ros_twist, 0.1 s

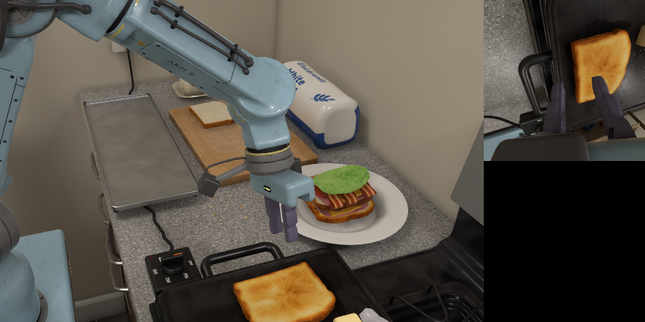R 488 -152 146, 5 -30 -95, 15 -94 30, 30. Base. Camera 226 -695 626, 30 80 -52, 94 -35 1

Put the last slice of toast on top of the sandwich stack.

twist: {linear: {x: -0.059, y: -0.073, z: -0.080}, angular: {x: -0.01, y: -0.01, z: -0.07}}
gripper: {position: 0.030}
cmd_vel: {linear: {x: 0.000, y: 0.000}, angular: {z: 0.00}}
